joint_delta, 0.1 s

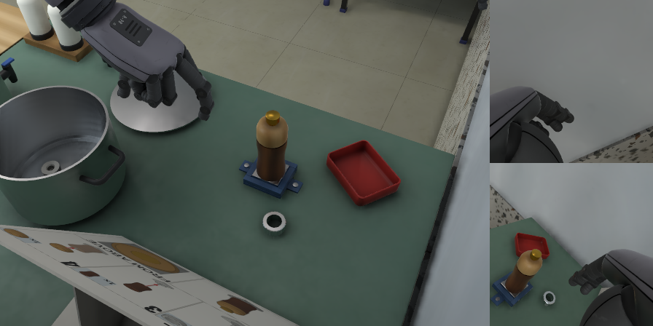R joints -50 49 119 4 -31 46, 271 -421 232, 0 0 -100, 100 0 0, 96, tips 15 -12 123, 26 105 124, 5 106 125, -11 40 66, -27 37 60. L joints 35 -17 46 157 46 -164, 637 -18 204, 0 0 -100, -100 0 0, 96, tips 15 12 123, 26 -105 124, 5 -106 125, -16 -106 122, -40 -102 103. Torso joints 693. Base. Camera 510 -818 644, -19 60 -78, 96 28 -2

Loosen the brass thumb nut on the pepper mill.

R504494502506498490500t500500500r500500500l500500500 L500501501500501499500 B492454550
